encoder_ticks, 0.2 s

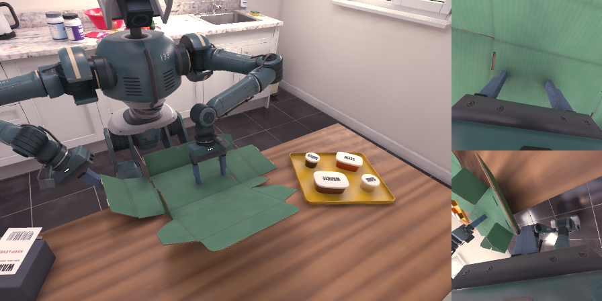R joints 70 87 -76 126 -71 57 -134, 365 -247 911, 17 57 -81, -20 -78 -59, 0. L joints 97 27 -105 110 -102 75 -96, 444 65 867, 24 0 -97, -2 -100 0, 80. Torso joints 335. Base. Camera 1015 -241 1473, -67 42 -61, 51 86 3
2848,3035,1180,3478,1244,2698,524,0,3149,2353,850,3295,884,2898,955,80,335,0,0,2048

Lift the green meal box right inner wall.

2969,2945,1166,3459,1297,2805,521,0,3142,2347,843,3289,880,2896,957,81,333,0,0,2048
